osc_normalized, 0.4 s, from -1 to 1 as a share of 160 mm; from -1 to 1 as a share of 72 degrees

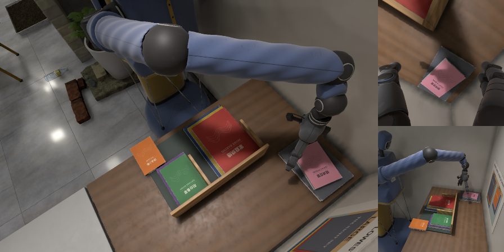R 871 137 139, 4 -8 -100, -46 89 -9, 152, tips 0 -103 170, 15 101 171, -15 102 171. Base. Camera 959 -301 992, -41 16 -90, 55 83 -10

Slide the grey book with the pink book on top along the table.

[0.155, 0.170, -0.053, 0.047, 0.015, -0.239, -1.00, 0.000, 0.000, 0.000, 0.000, 0.000, 0.000, 0.000, 0.000, 0.000, 0.000, 0.000, 0.000]
